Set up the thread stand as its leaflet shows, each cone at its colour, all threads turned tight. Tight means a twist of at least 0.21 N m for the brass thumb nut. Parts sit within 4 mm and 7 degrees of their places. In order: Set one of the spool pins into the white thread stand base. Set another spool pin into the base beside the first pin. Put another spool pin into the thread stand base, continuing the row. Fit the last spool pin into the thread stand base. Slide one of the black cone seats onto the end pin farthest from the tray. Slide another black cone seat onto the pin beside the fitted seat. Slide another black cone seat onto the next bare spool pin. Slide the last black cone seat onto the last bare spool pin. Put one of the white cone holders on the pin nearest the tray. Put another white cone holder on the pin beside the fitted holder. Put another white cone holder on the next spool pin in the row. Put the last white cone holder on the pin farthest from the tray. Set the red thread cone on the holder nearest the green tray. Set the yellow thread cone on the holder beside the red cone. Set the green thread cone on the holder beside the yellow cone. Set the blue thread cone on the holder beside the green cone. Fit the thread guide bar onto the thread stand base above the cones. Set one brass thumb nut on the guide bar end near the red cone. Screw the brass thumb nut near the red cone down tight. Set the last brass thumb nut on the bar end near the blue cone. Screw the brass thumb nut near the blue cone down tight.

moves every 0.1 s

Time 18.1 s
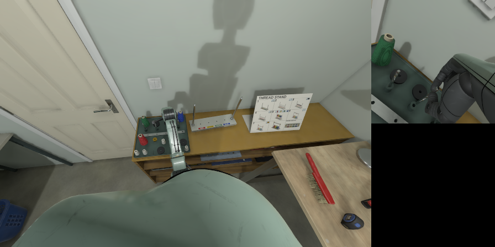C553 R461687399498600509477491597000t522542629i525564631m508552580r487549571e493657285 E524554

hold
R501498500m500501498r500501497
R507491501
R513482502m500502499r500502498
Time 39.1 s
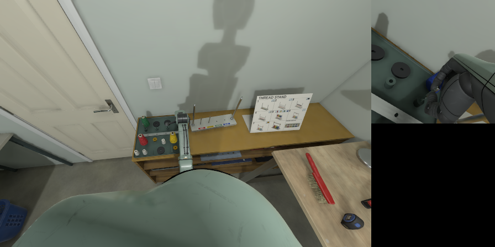C553 R483698401499600509489491599000t522542630i525565632m508552589r487548579e499659282 E524554

R500493500t500503497i500497497m500500499r500500499
R500488500t501505496i501495496m500500496r500500496
R500485500t501506497i501494497
R500484500t501506497i501494497m500500496r500500496
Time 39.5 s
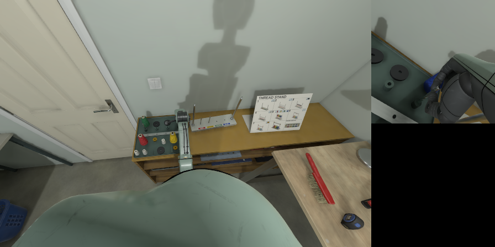C553 R483693401499600509489491599000t522542628i525565630m508552586r487548576e499658283 E524554

R500485500t501506498m500500496r500500497
R500488500m500500496r500500497
R500491500m500500496r500501497
R500495500m500500496r500501497
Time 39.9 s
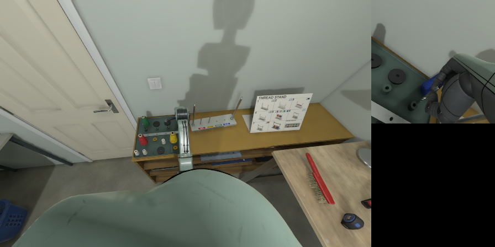C553 R483687401499600509489491599000t522543628i525564630m508553581r487548572e499658285 E524554

Rt501504498i501496498r500501497
Rt500503499i500498499m500501497
Rm500501499r500502499
R501498500r500501500
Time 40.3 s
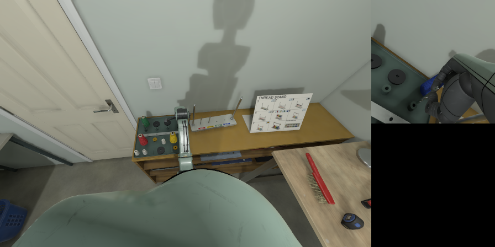C553 R483687401499600509489491599000t522542629i525565630m508553578r487550570e499658285 E524554

R504489498m500500501r500501501
R507478497
R510467496500501500500
R513459494
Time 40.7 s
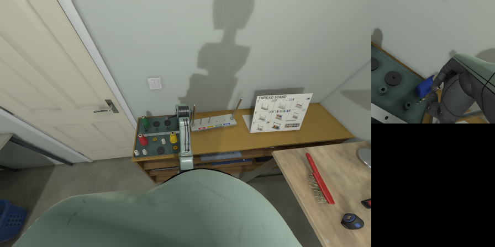C553 R486678400499600510489490599000t522542629i525565630m508553579r487551570e500657286 E524554

R517453493500501500500i501496499
R521451493500502500500t501504498i501495498r500500499
R526453494499502500500t501505498m500500499r500500498
R532458494499502500500t501506498i501495497m500501498r500501498
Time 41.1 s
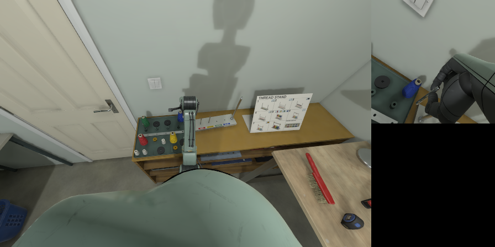C553 R495657397500599510491490599000t522542629i525565631m508553579r487551570e503654293 E524554

R539465494499502500500i501494497r500501498
R545472496499502500500t501507497
R549484500499502500500m500500499
R551496505499503500500t501505497i501495497
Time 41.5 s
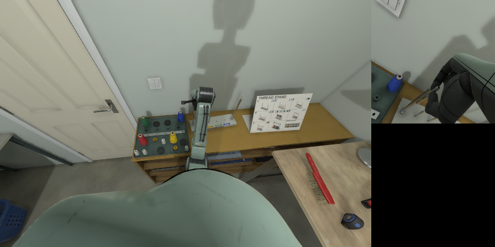C553 R514645396500600510494490599000t522543629i525564631m508554577r487552568e511650299 E524554

R550510510500503500500t501506497i501494497
R547520515500503500500
R543526518500503499500
R541529519500503499500
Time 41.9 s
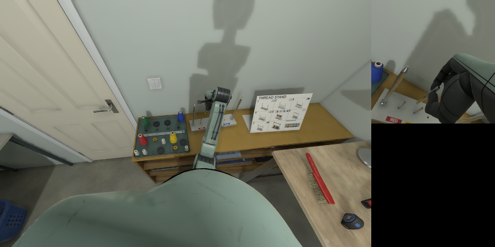C553 R535653402500600509499491600000t522543628i525564631m508554576r487552568e519648300 E524554

R539532518501504499500
R538534517501504499500
R536536516
R534538515501502500500
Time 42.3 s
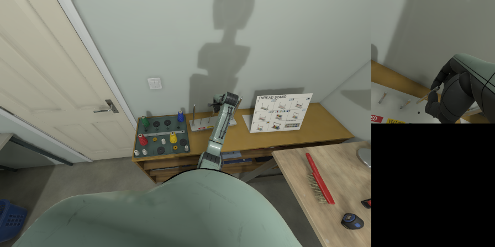C553 R552668409500600508503492600000t522543628i525564631m508554576r487552568e526646301 E524554

R529539512501503500500
R524537509
R516533507
R509528504
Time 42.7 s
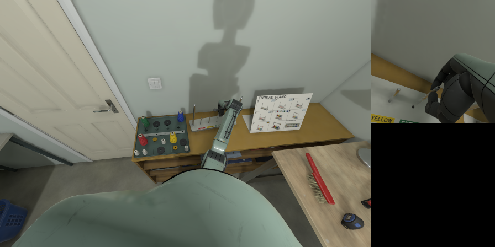C553 R563684414500600508506492600000t522543628i525564631m508554576r487552568e530644302 E524554

R504523502
R501516501
R499508500t501505498i501495497
hold
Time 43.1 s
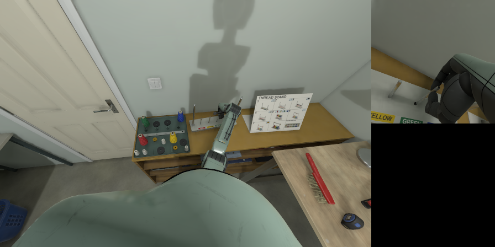C553 R565691414500600509506491599000t522543628i525564631m508554576r487552568e530644302 E524554

Rt501502499i500497498
R500500500m500499502r500499501
Rr500499502
R500502500501500499500t501503499m500499503
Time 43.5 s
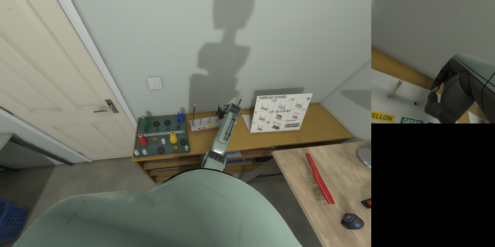C553 R565691414500600509506491599000t522542629i525564630m508553577r487551569e530644302 E524554

R499503500
R499503500
R500502501
R500503501
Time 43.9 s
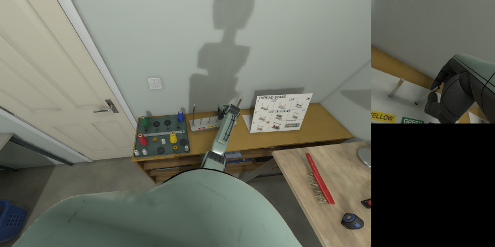C553 R565692415501600510506490599000t523542629i525564630m508553579r487551570e529645302 E524554

R500502500
R500502500
R500502500r500500501
R500503500
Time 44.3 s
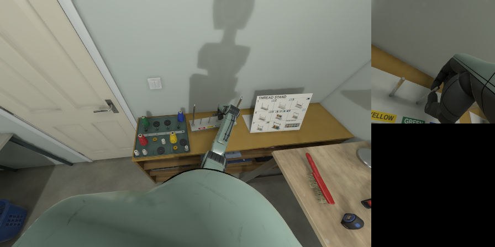C553 R564694415501600510506490599000t523542629i525564630m508553579r487551570e529645302 E524554

R500504500
R500506500
R500506499
R500505500
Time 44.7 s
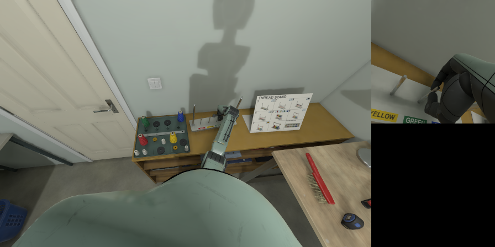C553 R564696414501600510506490599000t523542629i525564630m508553579r487551570e529645301 E524554

R500505500
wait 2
R500501500
hold
Ri500498499
Rt500501500i500499500
R500500500t500499500i500499500
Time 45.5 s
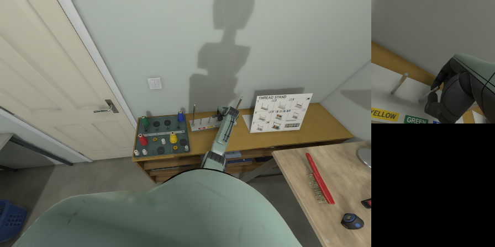C553 R565697415501599510506490599000t523542629i525565630m508553579r487551570e529645301 E524554

R500499500i500501500
R500499500t500499500
R500497500t500499500i500502500
R500495500t500498500i499502500
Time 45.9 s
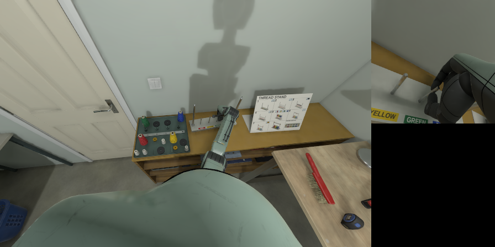C553 R565697415501600510506490599000t522540629i525566631m508553579r487551570e529645301 E524554

R500490500t500494500i499507500m500500502r500499501
R500483500t500492500i498511500m500499506r500498505
R497476497501498500500t500491500i498513500r500499506
R492471492501496500500m500500506r500499506
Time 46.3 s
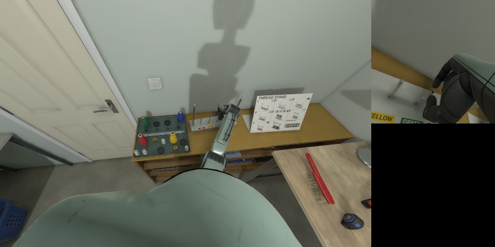C553 R564690414501599511504489599012t522533629i523577631m508552584r487549575e529645301 E524554

R483474483500493500500t500498500m500500505r500499505
R472480473500489499500t500501500
R464488466500485499500r500500502
R461493463501484499500
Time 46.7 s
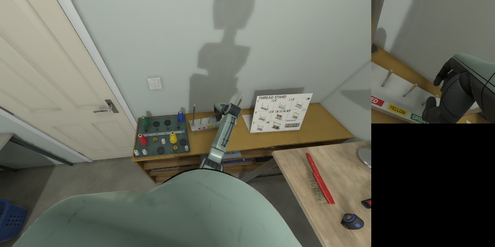C553 R553680403501599512489488599016t522531629i523581631m508552589r487548579e525651293 E524554

R459496463501484499500
R458498464500483499500
R456499467500482499500
R453499471500482500500
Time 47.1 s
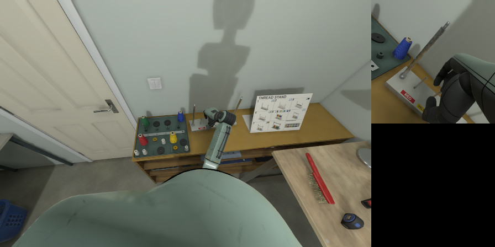C553 R534678388501599515464487592016t522531629i523581631m508552589r487549580e517658281 E524554

R450499479500481500500
R448499487500481499500
R445500495500481499500
R445500500501481499500
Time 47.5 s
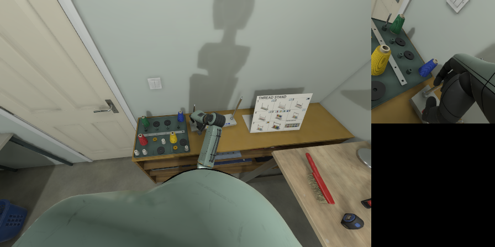C553 R512678381499599516439487578016t522531629i523581631m508552589r487549580e512660277 E524554

R445500504501482499500
R445499506501482500500
R445499507501482500500
R445499507501482499500
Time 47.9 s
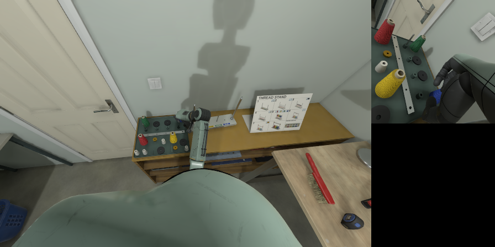C553 R487677384497598517420487559016t522531629i523581631m508552589r487549580e507659282 E524554

R445499507501483499500
R446499508501484500500
R446499509501484500500
R446499509502484499500
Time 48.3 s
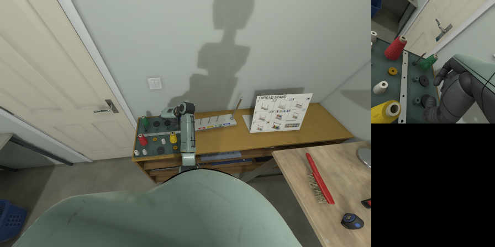C553 R463677387495598517407489536016t522531629i523581631m508552589r487549580e500655291 E524554

R446499508502485499500
R446500508501486500500
R446501508501486500500
R446502509501487500500
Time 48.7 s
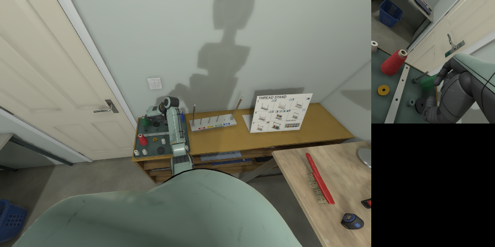C553 R439677391493598517402490514016t522531629i523581631m508552589r487549580e491649301 E524554

R449504508501490500500
R454507507501492500500
R462512506
R472516505501499501500
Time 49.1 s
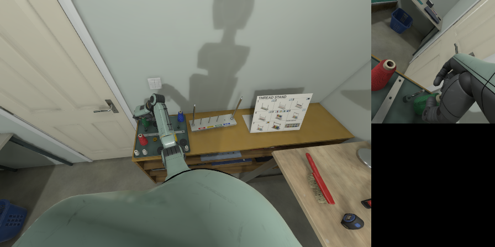C553 R419680394492598517400491502016t522531629i523581631m508552589r487549580e481642308 E524554

R484517503
R494515501
R500510500
hold
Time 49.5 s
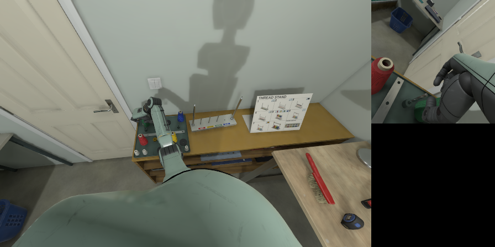C553 R414687394491598517400491502016t522531629i523581631m508552589r487549580e479641308 E524554

hold
R500500501
hold
R500500500i500499500
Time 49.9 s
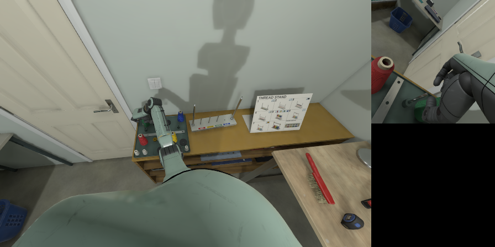C553 R414687395491598518400490502016t522531629i523581631m508552589r487549580e479641309 E524554

R500506500t500504500i501495500
R500515500t500505500
R500519499i501495500
R500518500i500495500
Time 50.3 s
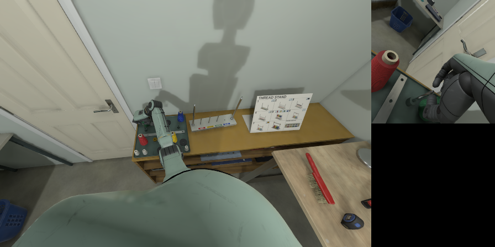C553 R414693394491598518400490502009t522536629i524576631m508552589r487549580e480641308 E524554

R500514500i500495500
R500509500t500502500i500495500
R501505500t500503500i501494500
Rt500503500i501494500
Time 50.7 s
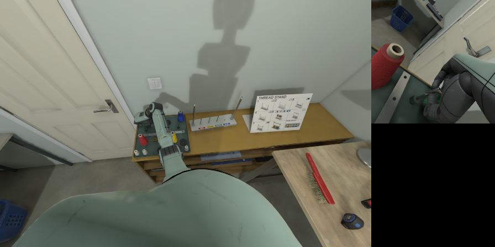C553 R414697395491598518400490502003t522538629i524569631m508552589r487549580e480641308 E524554

R500501500t500503500i501494500
Rt500504500i501494500
Rt500504500
Rt500500499i500499499
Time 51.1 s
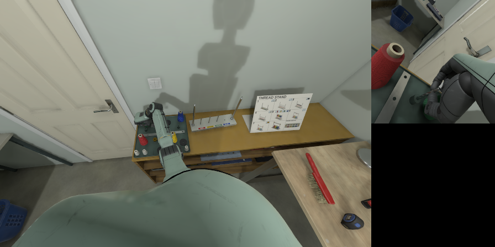C553 R414697395491598518400490502000t522541629i525564632m508552589r487549580e480641308 E524554

R500497500t500502498i500497497r500500499
R500494500t501505497i501495496m500500497r500500496
R500490500t501507497i501494496m500500496
R500486499r500500496
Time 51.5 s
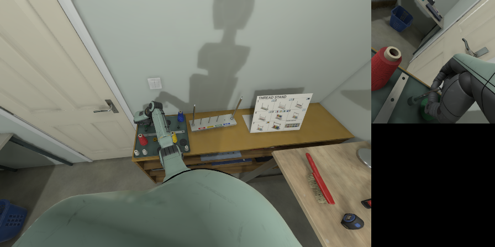C553 R414694395491598518401490502000t522542628i525564630m508552586r487549576e480641308 E524554

R501484499i501494498m500500496r500500497
R501485500t501506498m500500496r500500497
R500487500m500500496r500500497
R500489501i501494497m500500496r500501497
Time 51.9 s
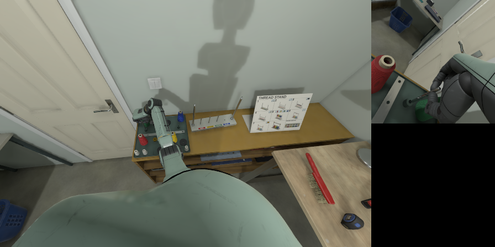C553 R414688394491598518400490502000t522542628i525563631m508552581r487549572e479641308 E524554

R500494500
R500497500m500500496r500501497
hold
Rm500501497r500501497
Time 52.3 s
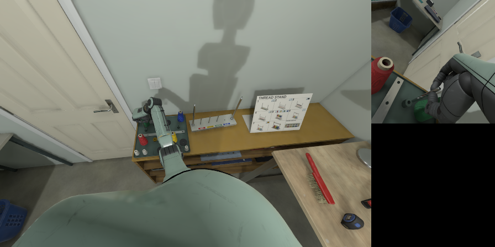C553 R414687394491598518400490502000t522542628i525563631m508552577r487550569e479641308 E524554

hold
R507497502500501499500
R516493505500503499500
R527488509500505500500
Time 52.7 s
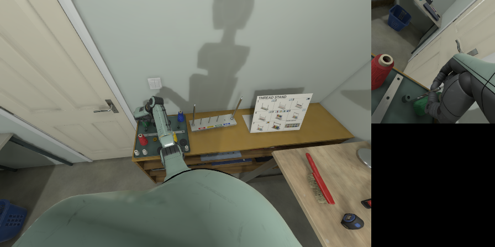C553 R419685396492598518401491505000t522542628i525563631m508553576r487551568e481641308 E524554

R537484511500507501500m500501500r500501500
R544481514500509500500
R546480514499511500500
R546479515500512500500
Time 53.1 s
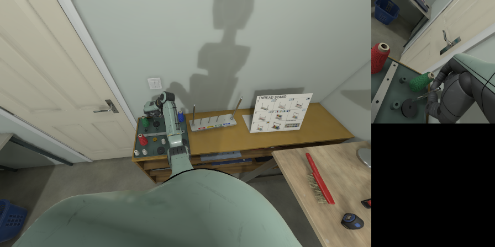C553 R438676402494598519403490520000t522542628i525563631m508554576r487552568e488643309 E524554

R546480516500512500500
R546479516500513500500
R546479515500514499500
R547480515500515499500
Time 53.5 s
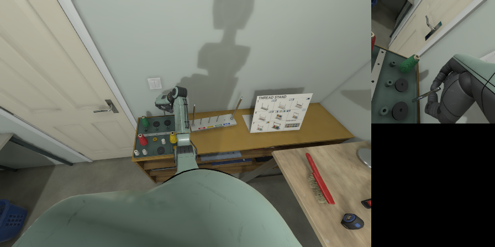C553 R459667409498598520409490540000t522542628i525563631m508554576r487552568e496643310 E524554

R547479515500515500500
R546479515500515500500
R546480515500515499500
R547482514500516499500
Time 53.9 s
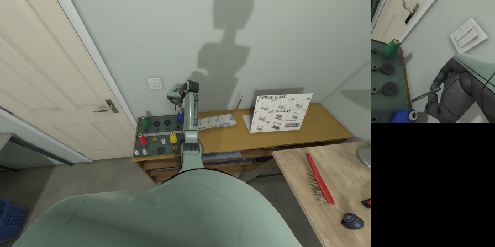C553 R481658416503598520421490560000t522542628i525563631m508554576r487552568e503641312 E524554

R548482514500516500500
R549484513500516500500
R550488511500516499500
R551495507501516499500
